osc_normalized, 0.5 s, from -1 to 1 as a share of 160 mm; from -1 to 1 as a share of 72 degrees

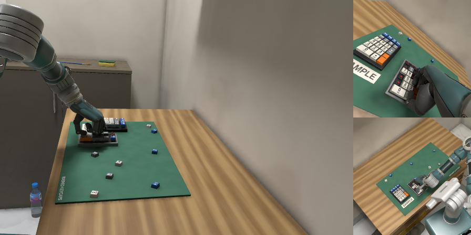R 428 -47 31, -7 1 -100, 99 15 -7, 7, tips 18 30 106, 18 62 105, 7 43 74, -10 41 66, -21 39 60. Base. Camera 634 -1065 463, 8 95 -32, 99 -5 9

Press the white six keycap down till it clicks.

[0.045, -0.040, 0.124, 0.004, -0.004, 0.041, 0.82, 0.000, 0.000, 0.000, -0.003, 0.014, 0.016, 0.000, 0.000, 0.000, 0.000, 0.000, 0.000, 0.000, 0.000, 0.000, 0.000, 0.000, 0.000]
